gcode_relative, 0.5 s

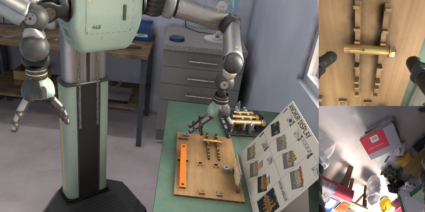R 381 -359 248, 0 0 -100, 0 100 0, 126, tips 0 -75 145, 23 74 147, 0 74 147, -23 74 147. L 460 327 63, 0 0 -100, 63 78 0, 92, tips 0 55 145, 23 -102 129, 0 -54 146, -23 -102 129. Camera 1330 -633 788, -72 54 -44, 57 82 8

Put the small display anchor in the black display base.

T2 G91 G1 X1.4 Y-1.5 Z-25.3 A0.2 B-0.4 C-0.1 S92.2
